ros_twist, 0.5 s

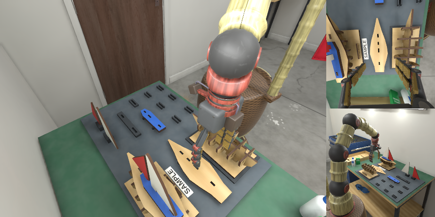R 526 331 940, 2 4 -100, -99 -11 -3, 96. Base. Camera 765 501 1361, -36 -63 -69, -85 52 -4

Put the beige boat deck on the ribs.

twist: {linear: {x: 0.029, y: -0.016, z: -0.149}, angular: {x: -0.07, y: 0.05, z: 0.00}}
gripper: {position: 0.096}
cmd_vel: {linear: {x: 0.000, y: 0.000}, angular: {z: 0.000}}
